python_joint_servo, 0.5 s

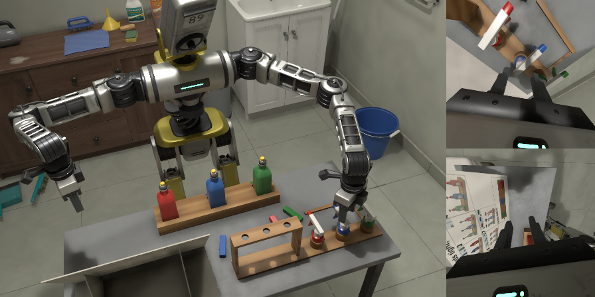R joints 84 82 -68 107 -86 105 -78, 370 -411 282, 0 1 -100, -97 -24 0, 34. L joints 81 45 -89 64 86 -81 -130, 553 350 128, 3 1 -100, -51 86 0, 45. Torso joints 417. Base. Camera 1187 -176 1101, -72 18 -67, 29 95 -6
right.servo_j([1.467, 1.427, -1.187, 1.867, -1.495, 1.839, -1.369])
right.gripper.move(0.034)
left.servo_j([1.417, 0.789, -1.558, 1.113, 1.493, -1.416, -2.277])
left.gripper.move(0.045)
torso.move(0.417)
base.move(0.000, 0.000, 0.000)

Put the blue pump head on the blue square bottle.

right.servo_j([1.466, 1.427, -1.187, 1.868, -1.495, 1.838, -1.369])
left.servo_j([1.405, 0.790, -1.549, 1.113, 1.487, -1.409, -2.418])
